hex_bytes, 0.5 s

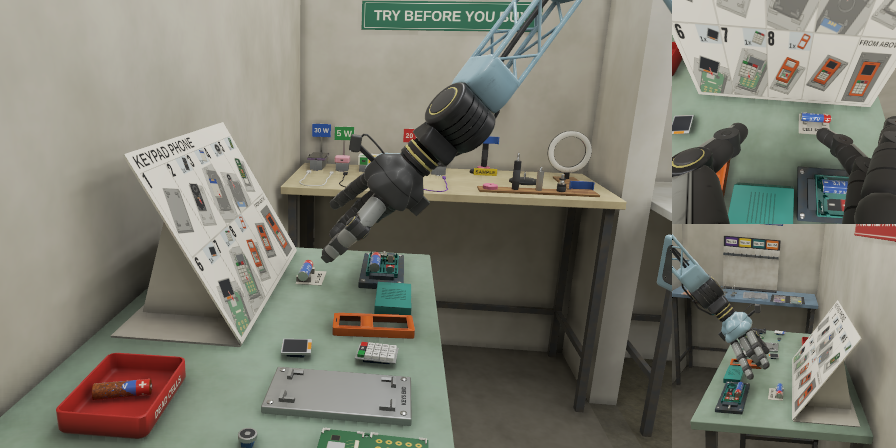R 8 286 924, -67 74 6, 9 0 100, 94, tips 0 -62 176, 30 125 157, 0 56 178, -30 125 157. Camera 387, 1 27 96, 100 -2 0

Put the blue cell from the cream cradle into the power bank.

887AEAA067E87FE82C5EC800800800800800800800814801800800800
